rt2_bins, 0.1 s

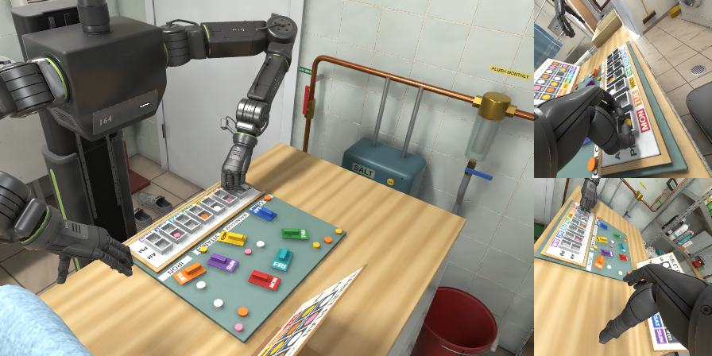R 465 -344 160, 0 0 -100, 50 87 0, 81, tips 13 -10 103, 18 89 104, 3 90 105, -11 90 102, -24 88 86. L 364 117 28, 0 0 -100, -26 96 0, 6, tips 15 -25 90, 15 -50 91, 6 -37 57, -8 -34 52, -18 -34 46. Base. Camera 967 -589 699, -47 68 -57, 80 60 5

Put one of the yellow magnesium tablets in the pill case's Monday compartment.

0 128 128 128 128 128 128 0 128 128 128 128 128 128 128 128 128 128 128 128 128 128 128 136 131 134 128 128 128 224 128 129 128 128 128 128 128 128 128 128 128 128 128 128 128 128 128 128
